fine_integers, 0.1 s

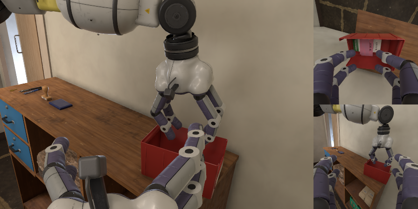R 602 -96 1226, 60 80 -7, 80 -58 16, 202, tips 29 -117 235, 29 116 235, -29 116 235, -29 -116 235. L 886 31 1121, 22 -4 -98, -44 89 -13, 71, tips 29 48 233, 29 -49 233, -29 -48 234, -29 48 234. Camera 429 -383 1472, 57 72 -41, 80 -60 5
60243,-9629,122592,-16971,-10269,-17185,20170,2949,-11661,23464,2948,11639,23471,-2948,11639,23471,-2948,-11639,23471,88605,3121,112109,-6778,28537,-1261,7085,2947,4777,23307,2948,-4868,23347,-2948,-4792,23365,-2948,4806,23373

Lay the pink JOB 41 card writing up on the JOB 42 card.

60268,-9633,122541,-17002,-10266,-17181,20170,2949,-11659,23465,2948,11634,23473,-2948,11634,23473,-2948,-11634,23473,88515,3380,114517,-6591,27940,-1096,7075,2947,4712,23291,2948,-4815,23316,-2948,-4784,23373,-2948,4796,23381
